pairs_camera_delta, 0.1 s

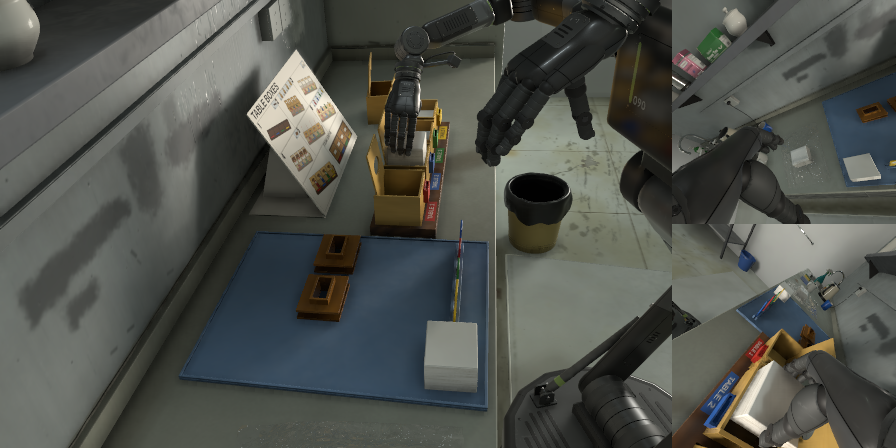R 169 -196 1449, 0 84 55, -19 53 -82, 85, tips 16 -4 125, 21 98 126, 4 95 126, -13 95 122, -27 95 107. L 221 -95 681, 9 83 55, 98 -17 10, 96, tips 15 12 123, 21 -106 124, 4 -106 125, -13 -107 122, -28 -104 102. Base. Camera 793, -9 -83 -56

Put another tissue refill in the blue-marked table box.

R: position x=+2 y=+12 z=+8 rotation rx=+0.0 ry=+0.0 rz=+0.1 grip=-15 thumb thumb_x=+0 thumb_y=+35 thumb_z=+1 index index_x=+0 index_y=-15 index_z=+2 middle middle_x=+1 middle_y=-11 middle_z=-1 ring ring_x=-1 ring_y=-4 ring_z=+1 little little_x=+0 little_y=+0 little_z=+0 | L: position x=+0 y=+0 z=+0
